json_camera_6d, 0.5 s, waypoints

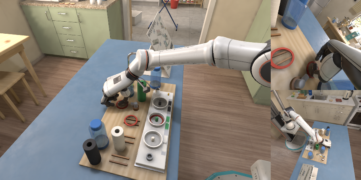R -97 77 817, -4 65 76, -98 11 -14, 3, tips 24 49 155, 26 85 156, 8 61 105, -14 57 94, -31 55 85. Base. Camera 606, -2 -75 -66
{"arm": {"position": [-0.097, 0.077, 0.817], "rotation": [0.178, 0.751, -0.636, -0.983, 0.111, -0.143], "gripper": 0.003, "thumb": [0.024, 0.049, 0.155], "index": [0.026, 0.085, 0.156], "middle": [0.008, 0.061, 0.105], "ring": [-0.014, 0.057, 0.094], "little": [-0.031, 0.055, 0.085]}, "base": [0.000, 0.000, 0.000]}

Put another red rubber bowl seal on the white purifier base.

{"arm": {"position": [-0.097, 0.077, 0.817], "rotation": [0.178, 0.752, -0.635, -0.983, 0.111, -0.143], "gripper": 0.000, "thumb": [0.024, 0.053, 0.155], "index": [0.025, 0.080, 0.156], "middle": [0.008, 0.062, 0.105], "ring": [-0.014, 0.057, 0.094], "little": [-0.030, 0.056, 0.084]}, "base": [0.000, 0.000, 0.000]}
